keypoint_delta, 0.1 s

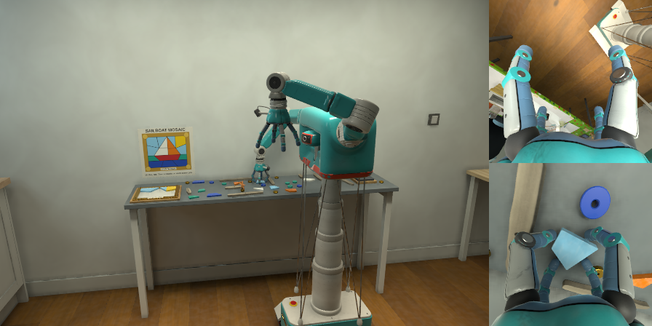R 94 725 2224, 1 100 1, -99 1 17, 58, tips 0 -36 123, 36 0 123, 0 35 123, -35 0 123. L 114 254 1193, 0 100 0, -15 0 99, 126, tips 0 73 123, 73 0 123, 0 -73 123, -73 0 123. Base. Camera 738, -1 26 97, 100 2 0

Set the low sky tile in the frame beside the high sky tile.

R500501500498501501506501500t500502500i498500500m500498500r502500500 L500500500 B500500500
